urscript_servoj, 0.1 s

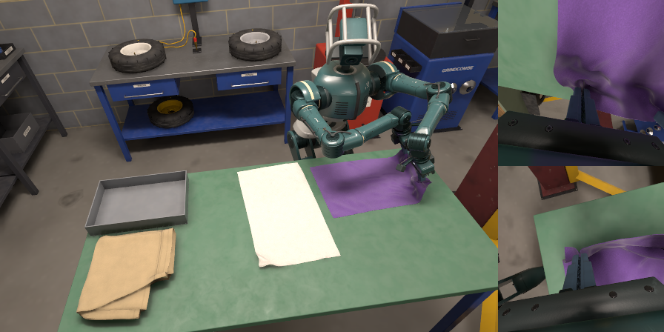R joints 88 10 -81 102 -96 77 17, 385 114 912, 9 38 -92, 97 -25 0, 2. L joints 106 4 -108 67 -85 97 -45, 538 62 908, 9 37 -92, -97 25 0, 3. Torso joints 287. Base. Camera 1104 -865 1823, -69 24 -69, 37 93 -5
servoj([1.5395, 0.1664, -1.4054, 1.7827, -1.6778, 1.3522, 0.2974]) # right
rq_move(250) # right
servoj([1.8435, 0.0665, -1.8836, 1.1738, -1.4776, 1.6977, -0.7807]) # left
rq_move(249) # left
set_torso([0.287])
set_base([0.000, 0.000, 0.0000])

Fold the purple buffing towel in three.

servoj([1.5390, 0.1686, -1.4048, 1.7854, -1.6782, 1.3516, 0.2982]) # right
rq_move(244) # right
servoj([1.8439, 0.0647, -1.8836, 1.1731, -1.4776, 1.6986, -0.7799]) # left
rq_move(242) # left
set_base([-0.007, -0.027, 0.0000])
